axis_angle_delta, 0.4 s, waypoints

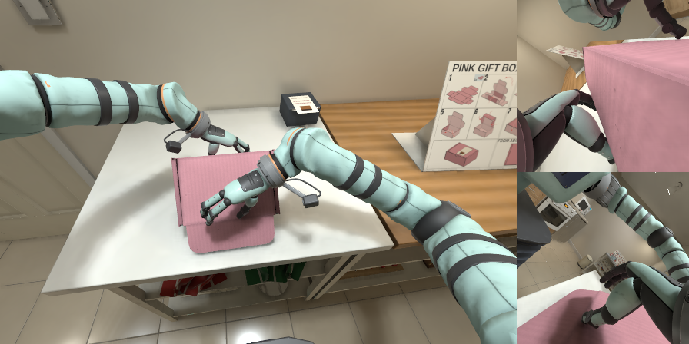R 391 13 953, -4 43 -90, -29 86 42, 56, tips 13 5 105, 18 74 105, 3 74 105. L 574 1 924, 0 -7 -100, -2 100 -7, 81, tips 12 11 103, 18 -90 104, 3 -89 106. Base. Head -8 38. Camera 171 -13 1322, 66 -11 -74, -14 -99 2

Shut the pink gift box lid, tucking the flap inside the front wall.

right position: -1.0 -0.1 -1.4; rotation: 0.68 0.67 0.28 0.1; gripper: 5.8; thumb: 0.0 -0.1 0.0; index: 0.0 -0.1 0.0; middle: 0.0 0.0 0.0
left position: 0.0 0.0 0.0; thumb: 0.0 0.0 0.1; index: 0.0 0.1 0.1; middle: 0.0 0.0 0.0
base: 0.0 0.0 0.0
